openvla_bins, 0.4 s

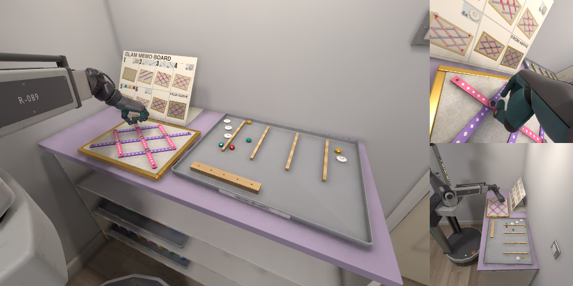R -318 -79 819, 1 81 58, 87 -29 39, 0, tips 17 37 104, 19 59 104, 7 36 85, -8 31 77, -18 32 69. Base. Camera 458, -1 -81 -58

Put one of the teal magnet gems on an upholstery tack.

191 135 113 127 106 112 37 128 121 130 127 135 129 128 128 129 128 128 128 128 128 128 128 128 128
